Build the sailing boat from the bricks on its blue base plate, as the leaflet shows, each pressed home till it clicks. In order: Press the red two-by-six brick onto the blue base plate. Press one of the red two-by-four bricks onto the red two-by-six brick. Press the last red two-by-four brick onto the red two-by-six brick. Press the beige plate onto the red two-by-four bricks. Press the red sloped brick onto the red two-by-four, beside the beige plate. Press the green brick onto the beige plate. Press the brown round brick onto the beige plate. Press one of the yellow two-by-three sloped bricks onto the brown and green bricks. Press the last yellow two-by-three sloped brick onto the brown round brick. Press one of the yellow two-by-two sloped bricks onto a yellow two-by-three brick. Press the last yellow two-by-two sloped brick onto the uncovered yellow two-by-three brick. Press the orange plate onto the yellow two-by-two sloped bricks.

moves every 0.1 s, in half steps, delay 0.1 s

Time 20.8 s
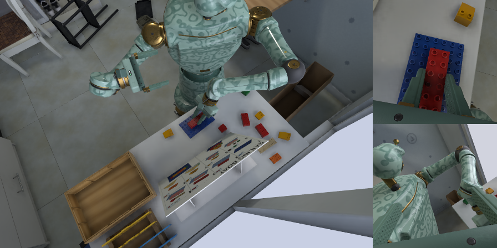C568 R464650367592511537533528410110e389701384 L491731348455582465438500579030e586672373

L500522500503500497500
L503530499504500495500
L503536499506500496500
L503538499
hold
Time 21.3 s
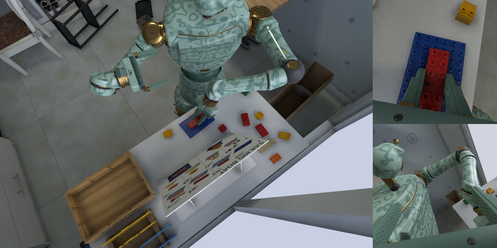C568 R464650368592511537533528410110e389701384 L491732347455582465438500579030e586674373

hold
L502516501503500497500
L502502501500500500516
L501500503
hold
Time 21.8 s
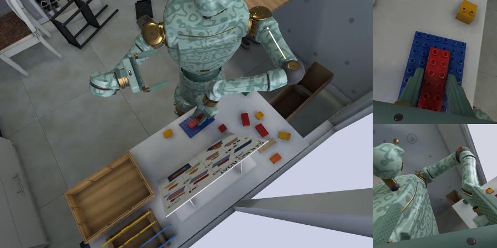C568 R464651367592511537533528410110e389702384 L491733347454582465438499579046e587674373

hold
L500498500
hold
hold
hold
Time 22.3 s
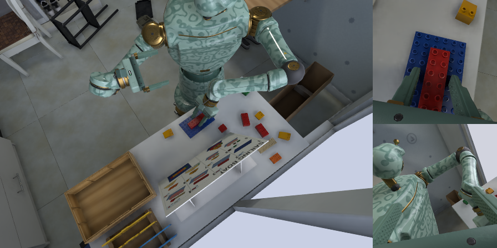C568 R464650367592511537533528410110e389701384 L491732347454582465438499579046e587674373

L499478502
L502458501500498500500e503466503
L517456500500492500500
L536468501500480500500
L571480499500460500500
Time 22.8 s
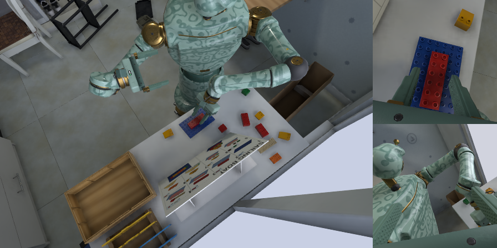C568 R464650367592511537533528410110e389701384 L492726347455582464436499577046e588669374

L604490497500444500500
L627500497500432500500
L636506496501426498500e554480531
L640508498501424498500
L638508497499426497500
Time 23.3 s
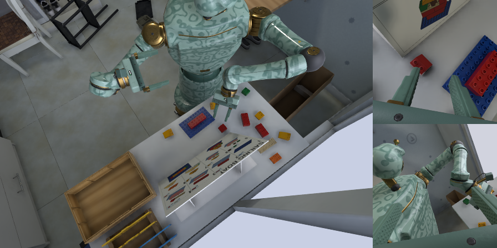C568 R464650367592511537533528410110e389701384 L523724346482582445405499530046e602664380

L629510498501440498500
L612508498501458498500
L577508501501476498500
L542508501
L517508500
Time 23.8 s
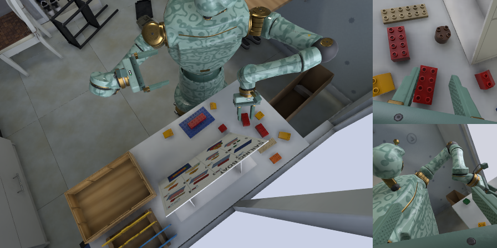C568 R464650367592511537533528410110e389701384 L549726346504582443400499491046e616664390

L504506500
hold
L499500502
hold
hold
L501514503e497502497
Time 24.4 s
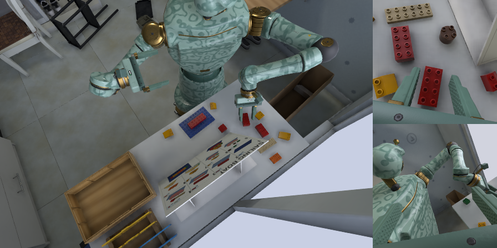C568 R464650367592511537533528410110e389701384 L552728346506582443401500490046e617665391

L503528503
L501530503
L499524502
L499516502
L502510501
